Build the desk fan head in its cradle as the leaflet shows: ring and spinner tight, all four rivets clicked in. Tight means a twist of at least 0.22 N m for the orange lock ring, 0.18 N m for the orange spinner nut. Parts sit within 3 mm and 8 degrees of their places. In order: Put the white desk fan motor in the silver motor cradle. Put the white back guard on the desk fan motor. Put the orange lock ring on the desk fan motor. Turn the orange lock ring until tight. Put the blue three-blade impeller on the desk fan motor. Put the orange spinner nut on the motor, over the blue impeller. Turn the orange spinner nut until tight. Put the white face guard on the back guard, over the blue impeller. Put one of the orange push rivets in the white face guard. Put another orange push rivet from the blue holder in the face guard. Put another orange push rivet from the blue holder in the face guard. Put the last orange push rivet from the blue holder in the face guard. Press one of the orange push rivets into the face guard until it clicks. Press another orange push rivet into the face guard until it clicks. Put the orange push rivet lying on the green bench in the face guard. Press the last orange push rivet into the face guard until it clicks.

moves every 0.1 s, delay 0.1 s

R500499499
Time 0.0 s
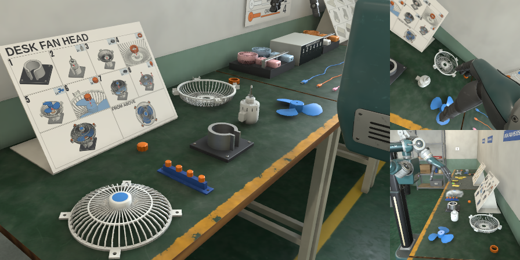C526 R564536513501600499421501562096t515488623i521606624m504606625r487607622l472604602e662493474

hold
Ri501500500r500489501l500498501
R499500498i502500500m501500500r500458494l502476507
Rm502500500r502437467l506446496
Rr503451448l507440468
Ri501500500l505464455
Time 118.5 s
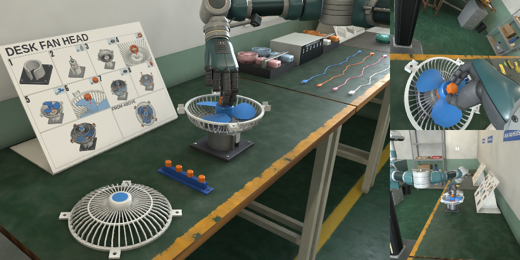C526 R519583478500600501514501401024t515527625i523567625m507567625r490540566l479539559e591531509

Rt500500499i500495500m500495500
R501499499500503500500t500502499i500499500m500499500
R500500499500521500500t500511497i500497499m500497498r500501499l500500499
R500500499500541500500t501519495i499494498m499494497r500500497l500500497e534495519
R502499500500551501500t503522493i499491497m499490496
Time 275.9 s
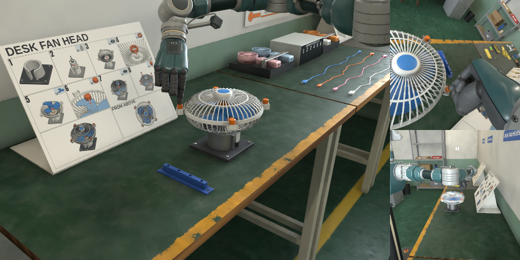C526 R491584474500600500500500400000t521544580i517546624m506543574r490540566l478538560e559528535

R499506500
R501506500i500503501
R502506499
R502507500i499503501
R501500500500500500500
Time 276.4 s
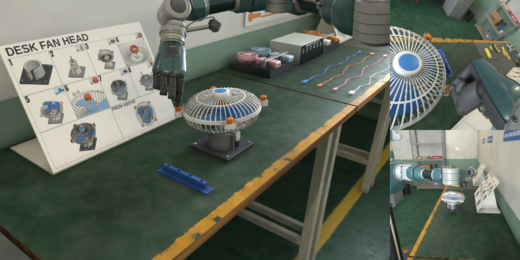C526 R490585474499600499500499400000t521544580i518545624m506543574r490540566l478538560e558528535

hold
Ri499505501
R502500499
hold
Ri499505502
R502499499501500500500
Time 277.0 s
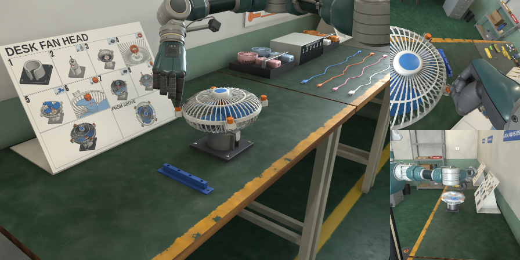C526 R490585474499600499500499400000t521544580i517546624m506543574r490540566l478538560e559528535

R504497500i499506502
R506494499501499499500i499504501
R507491500i500501500
R506489500
R504488500i500498499
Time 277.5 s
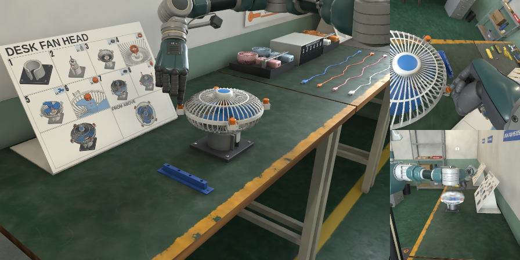C526 R492582474500600501501501400000t521544580i517551625m506543574r490540566l478538560e560527536

R502487500
R501491499i500498500
hold
hold
hold
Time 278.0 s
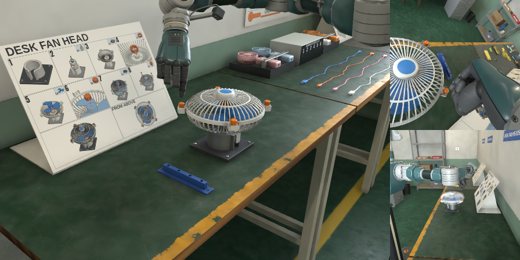C526 R492578474500600501501501400000t521544580i517549625m506543574r490540566l478538560e560527536

R502488500
R505475500
R516463501500498501500
R528460503500496500500
R543471506500494500500
